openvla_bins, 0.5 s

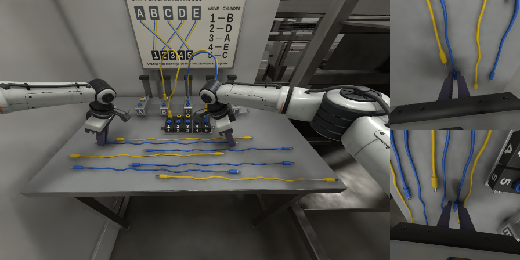R 160 50 573, 42 66 62, -1 -68 73, 21. L -406 50 571, -43 67 61, 1 68 -73, 13. Base. Head 0 43. Camera 443, 0 -73 -68

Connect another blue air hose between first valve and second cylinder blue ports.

127 123 124 128 125 131 14 128 123 124 128 132 124 15 128 128 128 128 128
